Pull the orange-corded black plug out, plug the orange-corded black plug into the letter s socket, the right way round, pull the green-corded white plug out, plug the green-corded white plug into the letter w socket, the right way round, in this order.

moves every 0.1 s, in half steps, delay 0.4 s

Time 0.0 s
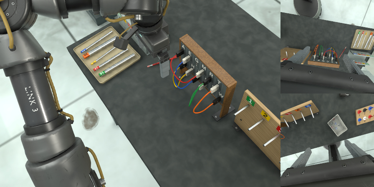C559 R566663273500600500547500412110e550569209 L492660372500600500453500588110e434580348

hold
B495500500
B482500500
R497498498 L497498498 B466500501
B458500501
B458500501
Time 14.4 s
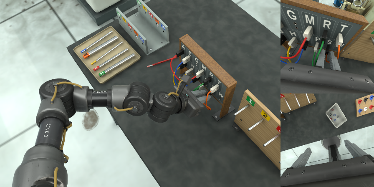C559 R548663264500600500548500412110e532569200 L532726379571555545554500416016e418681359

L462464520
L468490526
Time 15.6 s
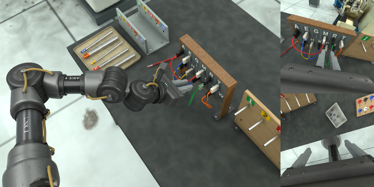C559 R548663263500600500548500412110e532569200 L518710381571555545554500416016e405663361

L522536515
L518530512
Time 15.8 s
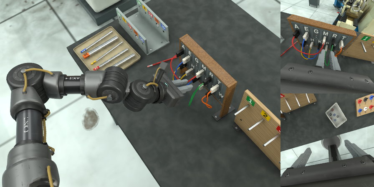C559 R548663263500600500548500412110e532569200 L519712382571555545554499416008e406665361

L518526510
L519524508
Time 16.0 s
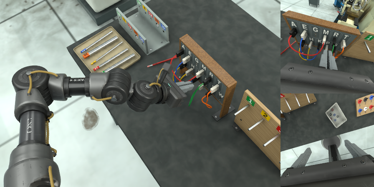C559 R548663263500600500548500412110e532569200 L521715383571555545554499416004e407667361

L520522509
L521520512
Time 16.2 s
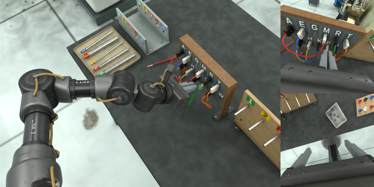C559 R548663264500600500548500412110e532569200 L524720385571555545554499416013e410672360

L520518513
L519516511
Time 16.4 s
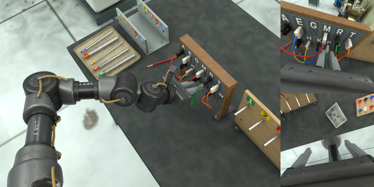C559 R548663263500600500548500412110e532569200 L526723386571555545554499416016e413675360

L516510508
L511504505
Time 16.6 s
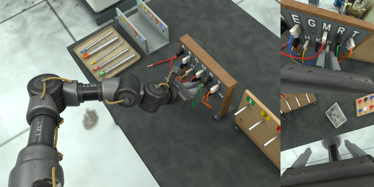C559 R548663263500600500548500412110e532569200 L528725387571555545554499416016e415677360

L505502503
hold
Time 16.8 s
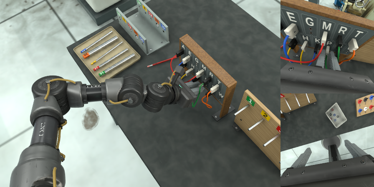C559 R548663264500600500548500412110e532569200 L530727389571555545554499416016e417679359

hold
L498498499500500500484
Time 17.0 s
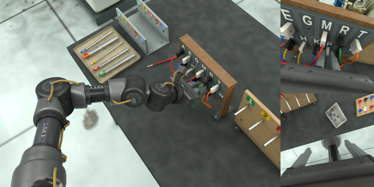C559 R548663264500600500548500412110e532569200 L532728390571555545554499416016e418680359

hold
L500500500
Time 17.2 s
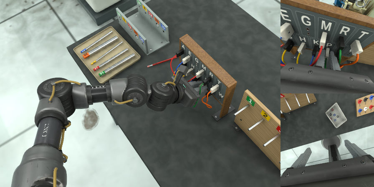C559 R548663264500600500548500412110e532569200 L532728390571555545554499416016e418681359

hold
hold
hold
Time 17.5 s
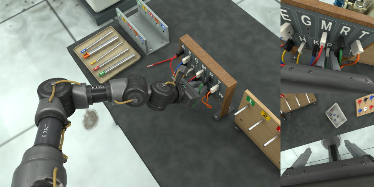C559 R548663264500600500548500412110e532569200 L532728390571555545554499416016e418681359

L488500492
L477498484
